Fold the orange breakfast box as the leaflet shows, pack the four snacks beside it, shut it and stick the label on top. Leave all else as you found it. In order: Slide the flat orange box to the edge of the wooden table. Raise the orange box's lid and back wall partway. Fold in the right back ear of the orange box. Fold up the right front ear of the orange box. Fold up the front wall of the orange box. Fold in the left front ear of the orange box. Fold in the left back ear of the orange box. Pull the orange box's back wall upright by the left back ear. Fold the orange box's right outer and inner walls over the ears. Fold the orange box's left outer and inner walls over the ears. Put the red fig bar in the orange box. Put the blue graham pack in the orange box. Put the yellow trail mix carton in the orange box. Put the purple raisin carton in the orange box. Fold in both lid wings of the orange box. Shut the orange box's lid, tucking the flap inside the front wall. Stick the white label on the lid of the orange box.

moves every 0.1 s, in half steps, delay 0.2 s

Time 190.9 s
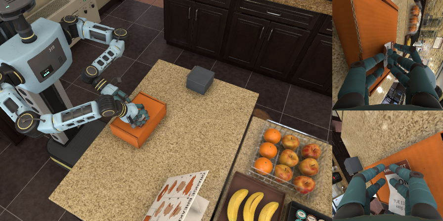C554 R471728408554578531432562461007t519487631i519511631m481511631r481487631e367699379 L452723418572553455545415472012t519514631i519486631m481483631r481515631e438701514

Ri500518505 L449500534m500503500e505478510
Ri500519505 L451500538m500501500e507472515
R498514500 L465484551m500499500e508462527
R498510500 L488464567e514458551
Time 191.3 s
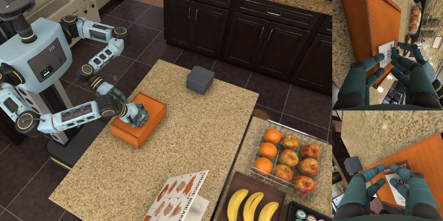C554 R471728408554578531433562461008t519487631i519512631m481512631r481487631e367699379 L446723422572552455544415472012t519514631i519486631m481486631r481515631e438699515

R494496501i500519504e504502502 L520442588502500504500e514458592
R488480505e496492496 L549430607503502506500
R473474516 L568436622507506511500
R458478526m500513502 L575450635513510515500
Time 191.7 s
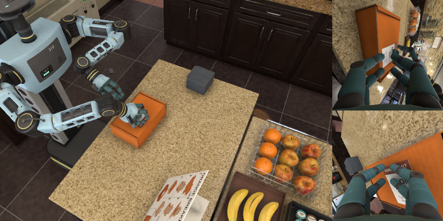C554 R471727408554578531432562460011t519487631i519514632m481516632r481487631e367699379 L443717434572553455545415472012t519514631i519486631m481486631r481515631e440691529

R455500528i500506501m500505501 L578464643515514517500
R466520521i500497500m500492499 L581472648516516519500t500501500
R479532512i500487497m500485497 L583476648516516519500
R491536507i500487497m500485496 L582476642514516519500
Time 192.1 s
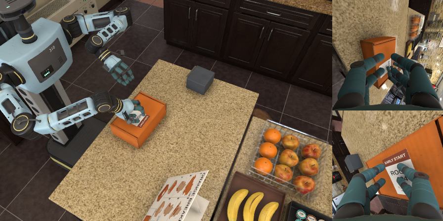C554 R465724411554579531432562460024t519487631i519528635m481529635r481487631e362698375 L455710456564562454550422463012t519514631i519486631m481485631r481515631e435689558

R498524502i500491497m500489497 L572480623513514517500
R500508502i500496499m500494498 L556484597511510515500
R494484505 L535490561507506509500
R483466511i500502501m500499500
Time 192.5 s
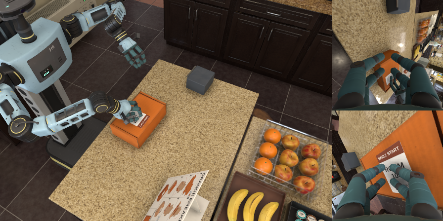C554 R463728412553579531432562460006t519487631i519510630m481510630r481487631e362700375 L468706479552572454554431453013t519515631i519486631m481485631r481515631e424689577

R466466517i500503501m500502501
R456482524m500503501
R462510521
R477532512
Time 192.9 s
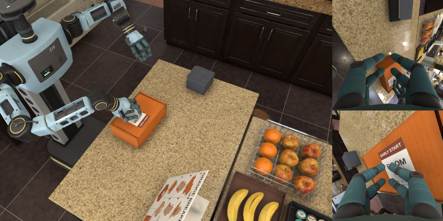C554 R460724414553579531432562460007t519487631i519511630m481510630r481487631e359699373 L471705485549575455555433450013t519515631i519486631m481485631r481515631e422689579

R492534503
R496524502
R498498500
R498478502i500503501
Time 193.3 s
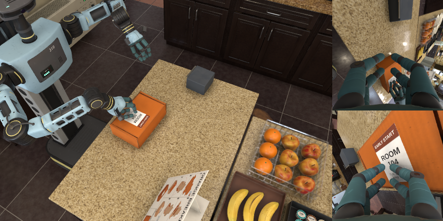C554 R457728416553579531432562460008t519487631i519512631m481512631r481487631e358700372 L471705485549575455555433450013t519515631i519486631m481485631r481515631e422689578

R498452500i500504502m500502501
R498436500i500502501
R496448500
hold
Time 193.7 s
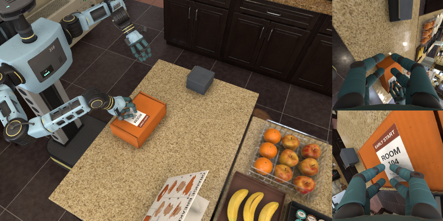C554 R457726417553579531432562460008t519487631i519512631m481512631r481487631e358699372 L471706485549575455555433450013t519515631i519486631m481485631r481515631e422689578

hold
hold
R498498500
hold
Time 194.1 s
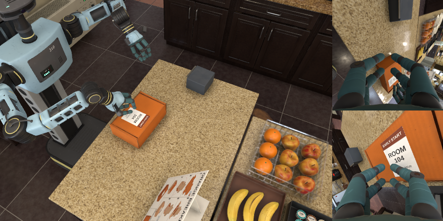C554 R457719417553579531432562460009t519487631i519513631m481512631r481487631e359697372 L471706485549575455555433450013t519515631i519486631m481485631r481515631e422689578

hold
hold
R498498498
hold
hold
L496498498
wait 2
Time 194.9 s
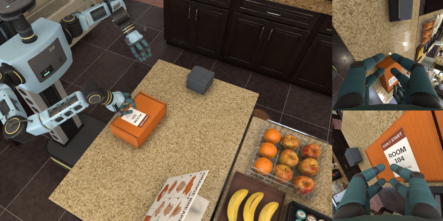C554 R457719416553579531432562460009t519487631i519513631m481512631r481487631e359697372 L471706485549575455555433450013t519515631i519486631m481485631r481515631e422689578

hold
R485482485500502500500t500488500i500511500m500512500r500488500 L498500500t500511500i500488500m500488500r500512500
R471464467500506498500t500476500i500523500m500524500r500476500 Lt500523500i500476500m500476500r500523500
R449452443500514498500t500466500i500534500m500534500r500466500 L498500500500502498500t500533500i500466500m500466500r500534500
R430452428500524498500t500472500i500529500m500529500r500471500 L496498498
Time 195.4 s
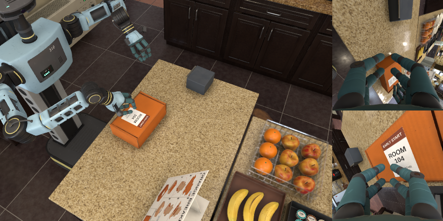C554 R456718415553579531432562461018t519482631i519517631m481517631r481483631e357696371 L471706484549575455555433450022t519520631i519482632m481481631r481519632e422689578

R411462416502538496500t500483499 Li500482499
R401472411502548496500 Li500492499
R394482408500552496500i500504499
R392484406500554496500
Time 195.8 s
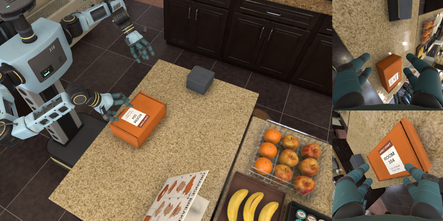C554 R445710403559577522428563472080t519451631i519547632m481547632r481452632e343694363 L471706484549574455554433450080t519549631i519452632m481452631r481548632e422690578

R392486406500554496500
R394486408500554496500
R403486415500550496500
R414488426500546498500
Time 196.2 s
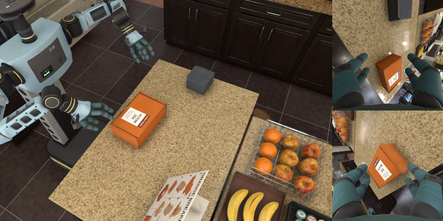C554 R428708387566575503425566496084t519450631i519550631m481549631r481450631e322693358 L471706484549574455554433450083t519549631i519450631m481450631r481550631e422690578

R438490446502534500500
R461494466500522500500
R481498484500510500500
hold
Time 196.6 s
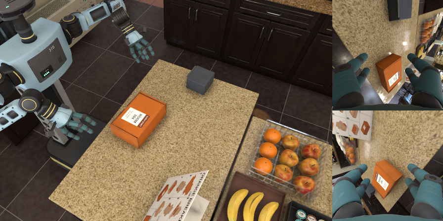C554 R415706375566574487427567514084t519450631i519550631m481549631r481450631e310692359 L471705484549574455554433449083t519549631i519450631m481450631r481550631e422690578

hold
R498498500
hold
hold
